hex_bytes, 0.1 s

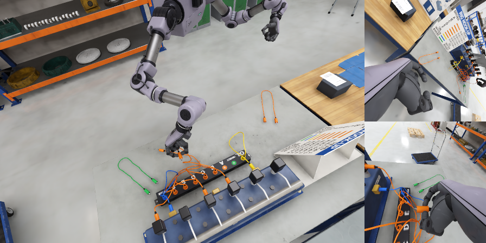R -104 692 344, 19 92 -35, -97 23 6, 3, tips 14 32 109, 22 55 110, 5 45 63, -12 43 56, -28 40 51. L 437 620 1087, -85 18 -49, -46 -70 54, 12, tips 15 -28 109, 23 -65 110, 5 -44 74, -11 -40 66, -27 -38 59. Base. Camera 893, -11 79 60, 99 13 0

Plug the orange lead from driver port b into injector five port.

8038047FF800800800FFF7F38017FE800800800800800800800800800800800800800800800800800800DFB8008008008008008008008008008008008008008008007BB6D3834
